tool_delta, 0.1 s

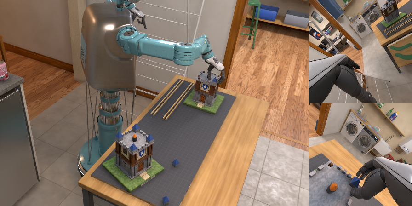R 397 853 1485, -1 100 1, 88 1 -47, 36, tips 15 21 125, 24 72 126, 6 71 125. L -53 825 2112, 0 100 0, -100 0 7, 64, tips 15 8 124, 15 -100 126, 6 -43 74. Base. Camera 1059, 4 57 82, 100 -7 0

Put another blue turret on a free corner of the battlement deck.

R470502484499500503499t500500500i500500500m500500500 L500500500500500500499t500499500i500498500m500500500 B500500500
